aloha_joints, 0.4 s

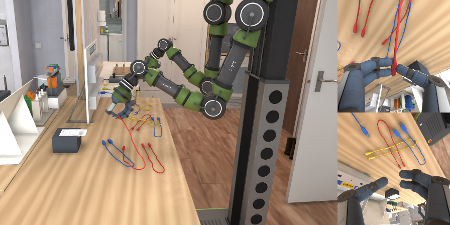R joints 34 -5 136 11 -88 -163, 423 -369 1033, 21 26 -94, -76 65 0, 21, tips 0 -20 130, 12 19 131, -12 19 131. L joints -19 10 107 -25 -82 -126, 575 78 972, 14 -19 -97, 82 57 0, 6, tips 0 12 129, 12 -11 130, -12 -11 130. Torso joints 687. Base. Camera 543 1369 1429, -14 -94 -31, -99 13 5
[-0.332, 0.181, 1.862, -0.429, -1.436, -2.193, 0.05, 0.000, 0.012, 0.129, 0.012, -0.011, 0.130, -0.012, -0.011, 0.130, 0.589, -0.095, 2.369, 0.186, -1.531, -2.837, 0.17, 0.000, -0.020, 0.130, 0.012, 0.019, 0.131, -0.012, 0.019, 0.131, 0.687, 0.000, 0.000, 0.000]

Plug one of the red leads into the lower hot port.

[-0.332, 0.181, 1.862, -0.429, -1.436, -2.193, 0.00, 0.000, 0.007, 0.126, 0.012, -0.007, 0.128, -0.012, -0.007, 0.128, 0.589, -0.095, 2.369, 0.186, -1.531, -2.837, 0.17, 0.000, -0.020, 0.130, 0.012, 0.019, 0.131, -0.012, 0.019, 0.131, 0.687, 0.000, 0.000, 0.000]
